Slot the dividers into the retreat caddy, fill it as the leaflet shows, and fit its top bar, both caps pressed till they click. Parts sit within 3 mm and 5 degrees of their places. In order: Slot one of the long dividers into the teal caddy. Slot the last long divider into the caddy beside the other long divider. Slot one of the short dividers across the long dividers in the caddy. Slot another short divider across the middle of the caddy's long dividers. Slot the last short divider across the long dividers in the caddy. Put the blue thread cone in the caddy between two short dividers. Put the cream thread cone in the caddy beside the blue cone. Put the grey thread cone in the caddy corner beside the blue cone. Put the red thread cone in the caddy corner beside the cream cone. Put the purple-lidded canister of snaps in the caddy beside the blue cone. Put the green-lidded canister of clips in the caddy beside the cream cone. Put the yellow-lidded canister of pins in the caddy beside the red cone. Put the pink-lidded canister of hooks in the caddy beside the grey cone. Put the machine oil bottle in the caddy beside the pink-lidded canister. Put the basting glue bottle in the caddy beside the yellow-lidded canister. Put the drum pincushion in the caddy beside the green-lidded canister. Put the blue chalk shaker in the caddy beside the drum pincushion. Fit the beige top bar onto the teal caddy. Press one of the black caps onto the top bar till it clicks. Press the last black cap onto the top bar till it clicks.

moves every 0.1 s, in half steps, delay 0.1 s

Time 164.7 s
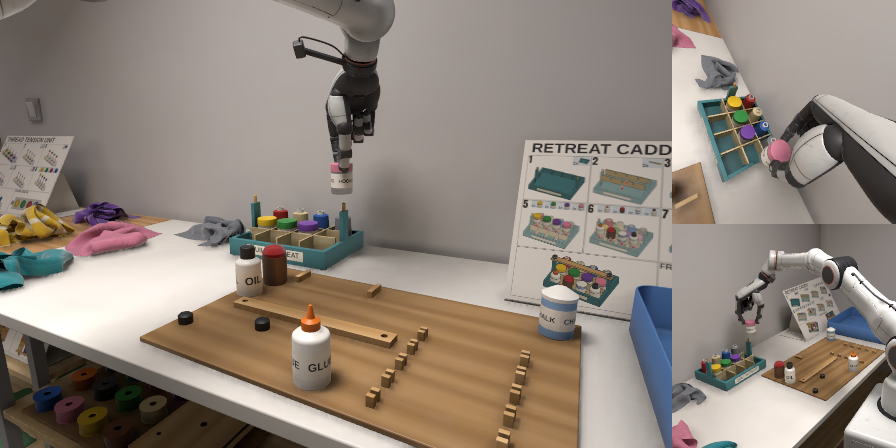C514 R500521481500600499486501599024t522535676i521597678m509564590r486560580l469560572e432457382

R480518524
R492510507
hold
R499498497
hold
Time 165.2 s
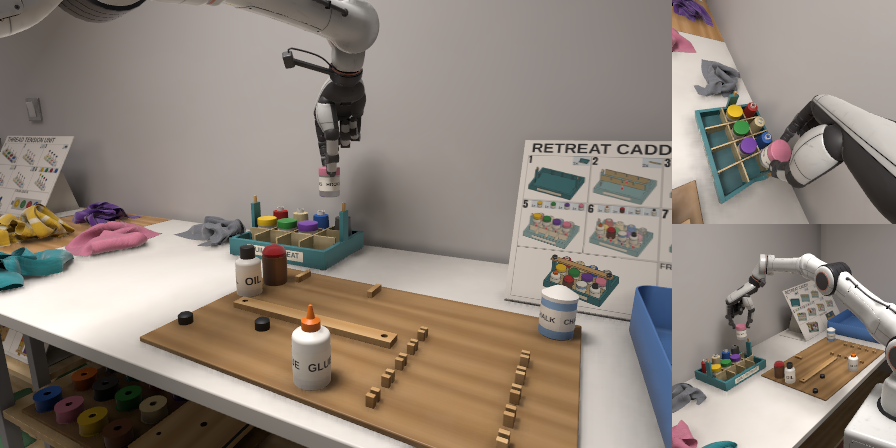C514 R496524487499600500485500599024t522535676i521597678m509564590r486560580l469560572e431458383

hold
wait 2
R500498496
hold
hold
R498496499
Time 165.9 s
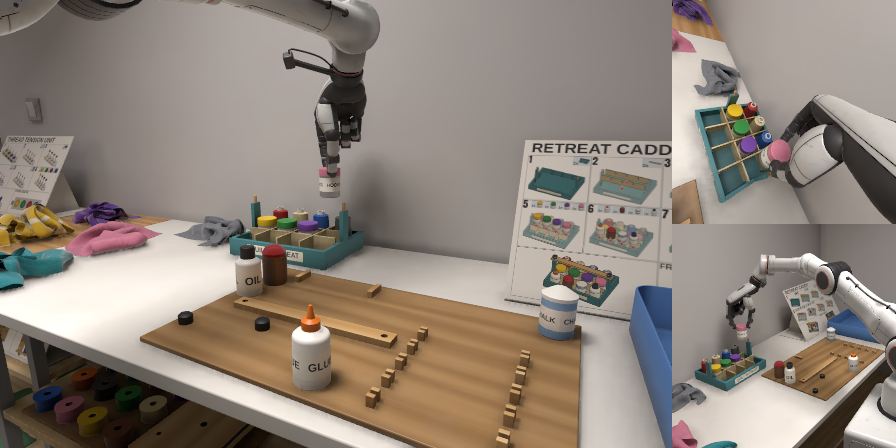C514 R496524486499600500485500599024t522535676i521597678m509564590r486560580l469560572e431458383

hold
R498504499
R499518497
R497538497
R497552497
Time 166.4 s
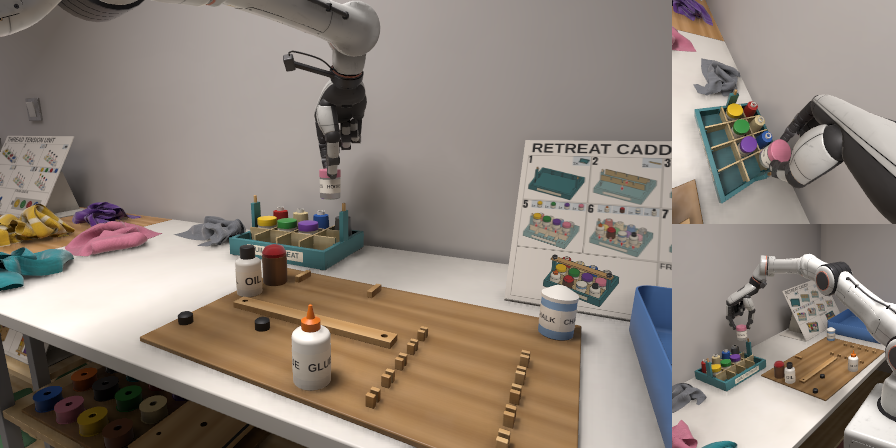C514 R497527486500600500485500599024t522535676i521597678m509564590r486560580l469560572e431458383

R499564497
R500566500500500500500
R499566497
R497566497
R499560497
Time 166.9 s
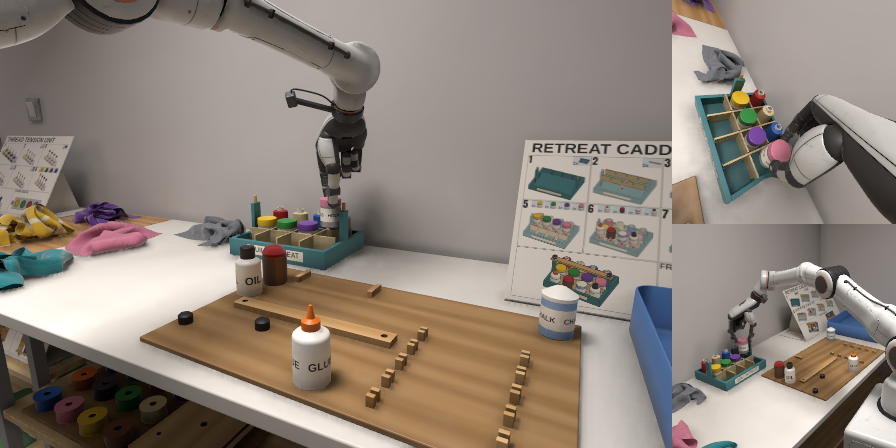C514 R496545486499600500485500599024t522535676i521597678m509564590r486560580l469560572e433463385

R500546500
R499536497
R499522497
R499512497
hold
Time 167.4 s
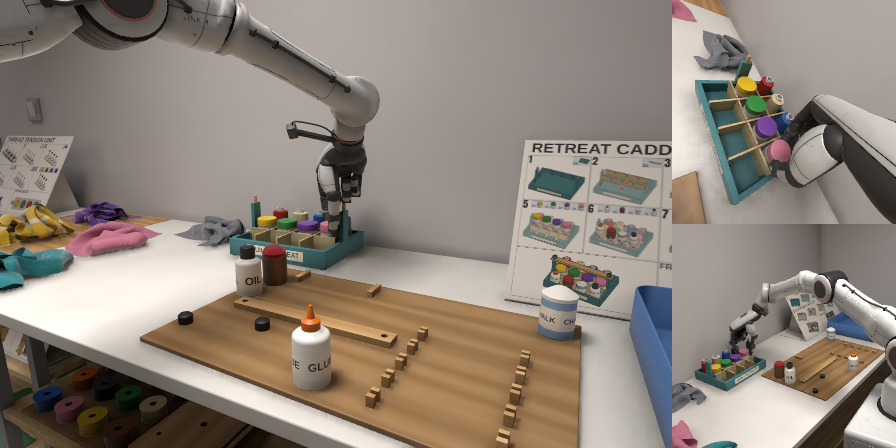C514 R497556486499600500485500599024t522535676i521597678m509564590r486560580l469560572e434466386

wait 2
R498500499t500509498i501491498
Rt501500500i500499500
R498500499t500499500i500501500
Rt500499500i500502500
R498498499t500499500i500502500
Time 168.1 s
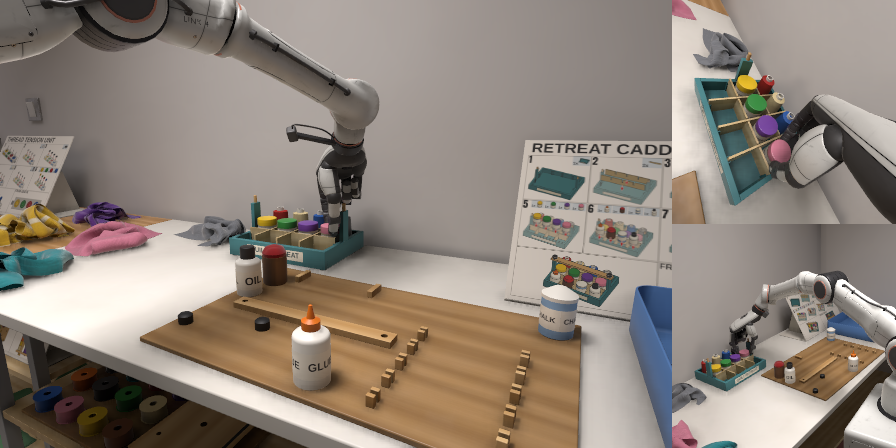C514 R497557486499600500485500599027t522533676i521598678m509564590r486560580l469560572e434466386

R498494499t500498500i500503500
R498478499t500494500i500506500m500499506r500500504l501498504
R496462494t500503500i500496500m499498516r500497514l501496513
R484452473t500503500i501496500l501497511
R467452447t500502500i500498500l501499507
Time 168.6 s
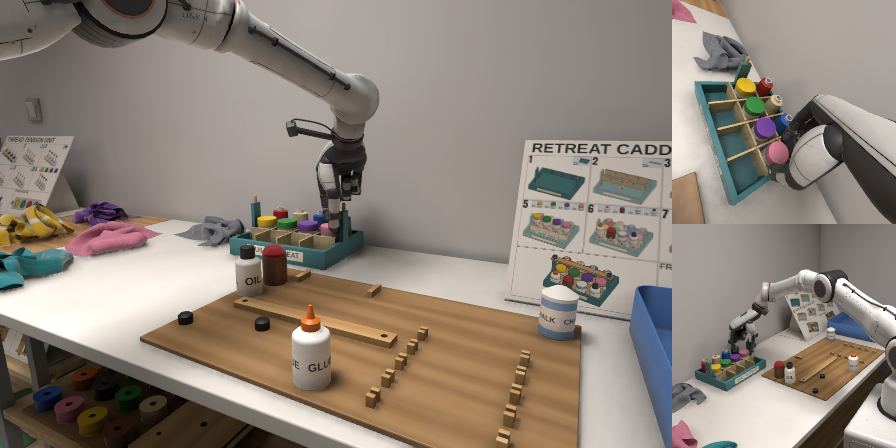C514 R496552485499600500485500599028t522532676i521600678m509562601r486558589l469556581e432460384

R457462431500502500500t500504500i500497500
R450476422t500506499i500492498m500500499r500500499l501500500
R445488415497502501500t500502500i500497500m500500501r500500501
R443490410497502501500t500502499i500496499m501500500r500500501
R442490407t499497501i499502501m500500501r500500501l500500501
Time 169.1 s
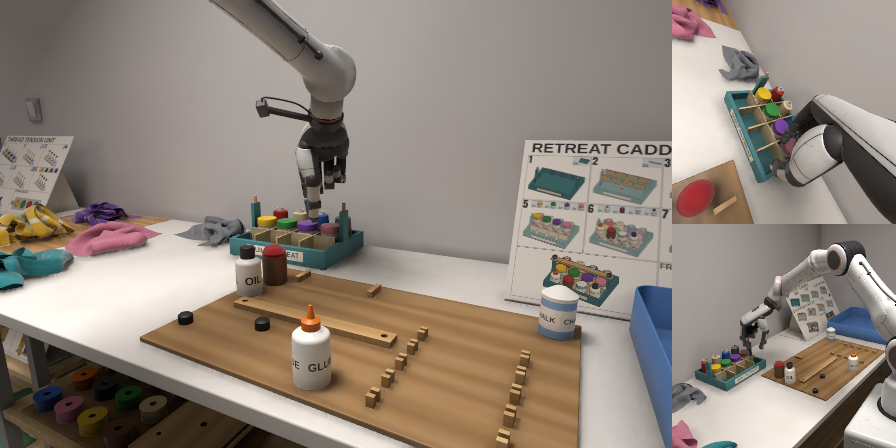C514 R484545465501600501487499599020t522537676i522595678m509561605r486557593l470556584e421434370

R441492409497502501500t500502500i500497499l500499500
R441492409t500509499i501491498m500500496r500501496l500500497
R442492407497502503500t500501500i500501500m500501500r499500500l501500500
R444492412r500500501l500500501
R447492418
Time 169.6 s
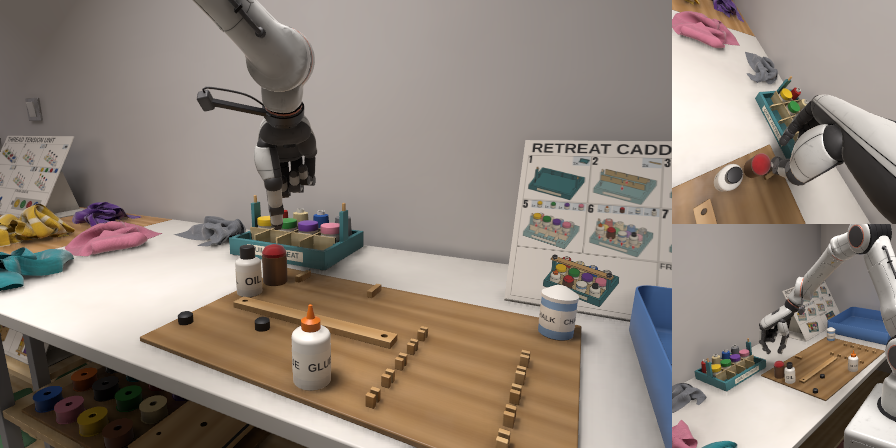C514 R468542440501600501490499599015t521541676i522593677m509562604r486557593l470555583e407419354

R458494434498500504500m500500501
R473496454
R485498475497500503500
hold
hold
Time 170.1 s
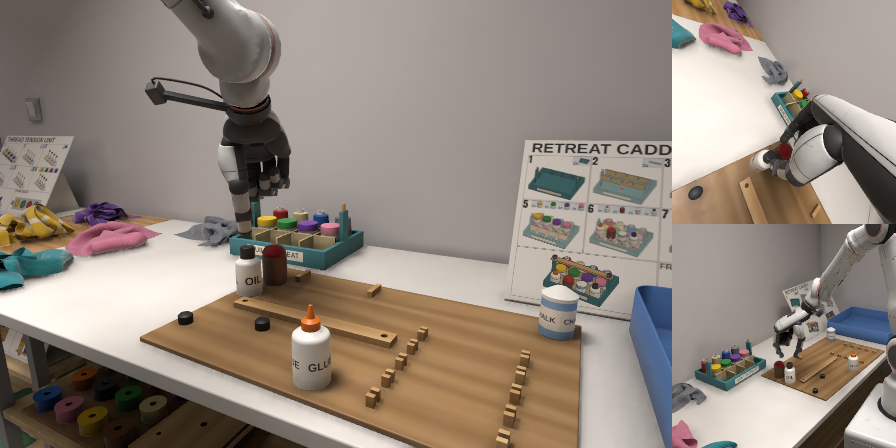C514 R460541427500600501490499600020t521537676i522596678m509562605r486557594l469555585e401415348

hold
hold
hold
R498500499
hold
hold
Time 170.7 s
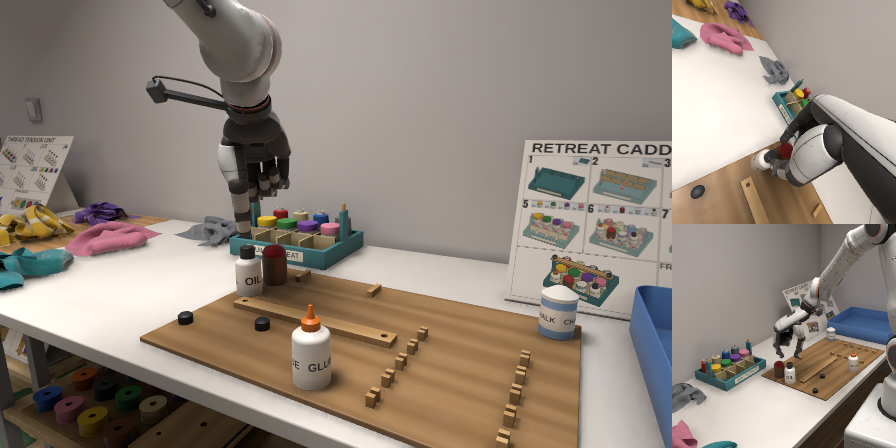C514 R460542428500600500490500600020t521537676i522596678m509562605r486557594l469555585e401415348

R500510500
R500522500
R501536498
R499542497
R499536497
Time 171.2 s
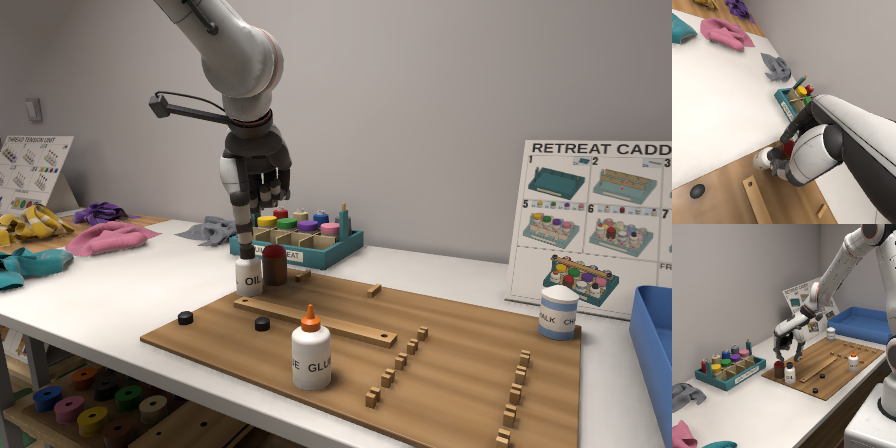C514 R460547428500600500490500599021t521537676i522596678m509562605r486557594l469555585e404416350

R498526499t500503500i499498500
R498514499t500505500i499496500
Ri500496500
Rt500504500i500495500
Rt500503500i500495500
